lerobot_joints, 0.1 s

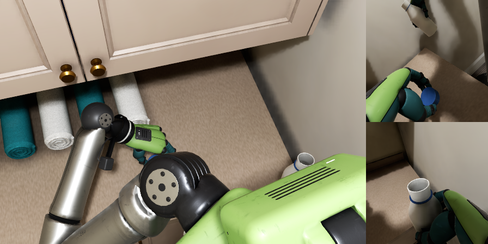R joints 149 -12 -144 141 164 32 52, 297 81 1039, -31 55 -78, 95 24 -21, 63, tips 15 12 125, 21 89 125, 4 90 125, -13 87 122, -27 86 109. L joints -51 13 70 139 98 -96 -58, 134 380 956, 3 -11 -99, -74 66 -10, 33, tips 15 -23 124, 24 -70 125, 7 -70 125, -10 -42 57, -22 -41 51. Camera -136 51 1894, 37 34 -86, 71 -71 3
{"right_j1.pos": 148.8, "right_j2.pos": -11.6, "right_j3.pos": -144.0, "right_j4.pos": 140.8, "right_j5.pos": 163.8, "right_j6.pos": 31.7, "right_j7.pos": 52.2, "right_grip.pos": 65, "right_thumb_x.pos": 15.1, "right_thumb_y.pos": 11.5, "right_thumb_z.pos": 124.5, "right_index_x.pos": 21.2, "right_index_y.pos": 88.7, "right_index_z.pos": 125.4, "right_middle_x.pos": 4.5, "right_middle_y.pos": 89.7, "right_middle_z.pos": 125.0, "right_ring_x.pos": -12.9, "right_ring_y.pos": 87.2, "right_ring_z.pos": 121.8, "right_little_x.pos": -27.1, "right_little_y.pos": 85.5, "right_little_z.pos": 109.4, "left_j1.pos": -50.8, "left_j2.pos": 13.5, "left_j3.pos": 70.2, "left_j4.pos": 139.0, "left_j5.pos": 98.2, "left_j6.pos": -95.9, "left_j7.pos": -57.7, "left_grip.pos": 34, "left_thumb_x.pos": 15.5, "left_thumb_y.pos": -22.7, "left_thumb_z.pos": 124.2, "left_index_x.pos": 23.7, "left_index_y.pos": -70.4, "left_index_z.pos": 125.1, "left_middle_x.pos": 6.8, "left_middle_y.pos": -70.1, "left_middle_z.pos": 124.9, "left_ring_x.pos": -9.8, "left_ring_y.pos": -41.9, "left_ring_z.pos": 56.6, "left_little_x.pos": -21.9, "left_little_y.pos": -41.4, "left_little_z.pos": 51.3}

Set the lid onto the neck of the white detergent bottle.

{"right_j1.pos": 148.9, "right_j2.pos": -11.4, "right_j3.pos": -144.0, "right_j4.pos": 140.8, "right_j5.pos": 163.7, "right_j6.pos": 31.5, "right_j7.pos": 52.2, "right_grip.pos": 50, "right_thumb_x.pos": 18.2, "right_thumb_y.pos": 54.5, "right_thumb_z.pos": 111.5, "right_index_x.pos": 20.1, "right_index_y.pos": 63.4, "right_index_z.pos": 122.6, "right_middle_x.pos": 5.4, "right_middle_y.pos": 74.7, "right_middle_z.pos": 123.0, "right_ring_x.pos": -12.2, "right_ring_y.pos": 81.2, "right_ring_z.pos": 121.6, "right_little_x.pos": -27.0, "right_little_y.pos": 85.6, "right_little_z.pos": 109.4, "left_j1.pos": -45.8, "left_j2.pos": 16.7, "left_j3.pos": 62.5, "left_j4.pos": 140.1, "left_j5.pos": 96.8, "left_j6.pos": -92.4, "left_j7.pos": -50.6, "left_grip.pos": 19, "left_thumb_x.pos": 19.5, "left_thumb_y.pos": -63.5, "left_thumb_z.pos": 106.9, "left_index_x.pos": 20.8, "left_index_y.pos": -48.5, "left_index_z.pos": 118.0, "left_middle_x.pos": 5.8, "left_middle_y.pos": -49.1, "left_middle_z.pos": 115.9, "left_ring_x.pos": -9.8, "left_ring_y.pos": -42.5, "left_ring_z.pos": 56.0, "left_little_x.pos": -21.5, "left_little_y.pos": -41.2, "left_little_z.pos": 51.5}
